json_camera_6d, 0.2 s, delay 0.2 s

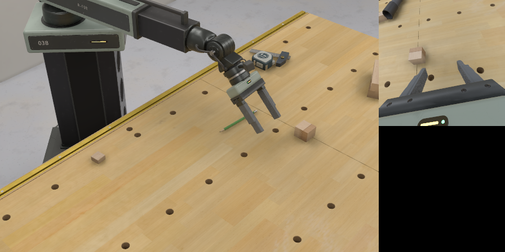R 229 -13 1601, 54 84 9, -65 48 -59, 78. Camera 1058, -1 -78 -63
{"arm": {"position": [0.229, -0.013, 1.601], "rotation": [0.532, -0.261, -0.806, -0.652, 0.481, -0.586], "gripper": 0.078}}

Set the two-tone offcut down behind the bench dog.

{"arm": {"position": [0.308, -0.029, 1.613], "rotation": [0.521, -0.273, -0.808, -0.654, 0.480, -0.584], "gripper": 0.078}}
